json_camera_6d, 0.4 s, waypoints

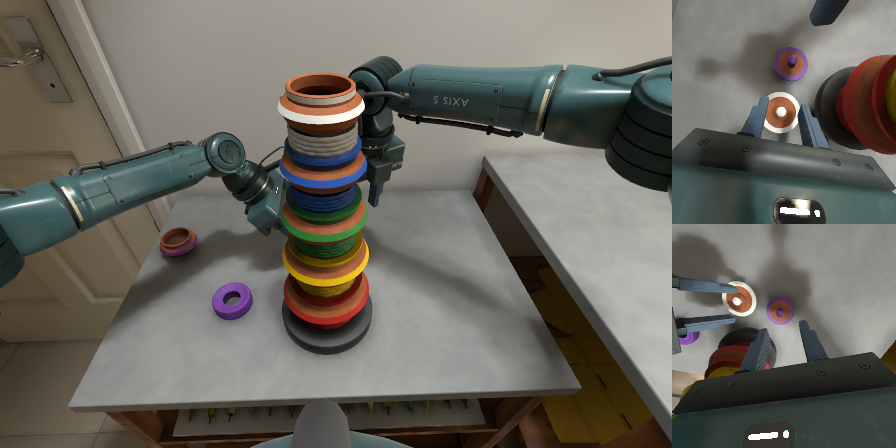R 45 -36 580, -3 69 72, 87 -34 36, 42. L -57 17 621, 59 58 56, 4 67 -74, 42. Base. Camera 492, 0 -74 -67
{"right": {"position": [0.045, -0.036, 0.580], "rotation": [-0.494, -0.639, 0.590, 0.869, -0.336, 0.363], "gripper": 0.042}, "left": {"position": [-0.057, 0.017, 0.621], "rotation": [0.809, -0.456, -0.371, 0.039, 0.671, -0.740], "gripper": 0.042}, "base": [0.000, 0.000, 0.000]}

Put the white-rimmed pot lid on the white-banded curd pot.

{"right": {"position": [0.036, 0.019, 0.624], "rotation": [-0.528, -0.594, 0.607, 0.849, -0.354, 0.391], "gripper": 0.042}, "left": {"position": [-0.056, 0.017, 0.621], "rotation": [0.809, -0.456, -0.371, 0.039, 0.671, -0.740], "gripper": 0.042}, "base": [0.000, 0.000, 0.000]}
